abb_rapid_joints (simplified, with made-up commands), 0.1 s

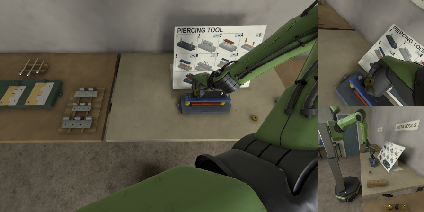R joints -56 123 123 -37 128, 430 -345 124, 0 0 -100, 99 -11 0, 21, tips 16 28 124, 24 65 125, 6 63 125, -10 43 56. Torso joints 797. Base. Camera 112 -25 687, 48 -19 -86, -37 -93 0
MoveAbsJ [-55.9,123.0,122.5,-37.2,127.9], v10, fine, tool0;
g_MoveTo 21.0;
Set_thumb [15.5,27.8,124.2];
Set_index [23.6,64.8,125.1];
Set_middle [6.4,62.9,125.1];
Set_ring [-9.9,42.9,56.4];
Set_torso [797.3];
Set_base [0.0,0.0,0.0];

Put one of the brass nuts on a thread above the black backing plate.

g_MoveTo 24.8;
Set_thumb [15.4,25.4,124.3];
Set_index [23.8,67.2,125.4];
Set_middle [6.5,65.2,125.7];
Set_ring [-9.9,42.7,56.7];
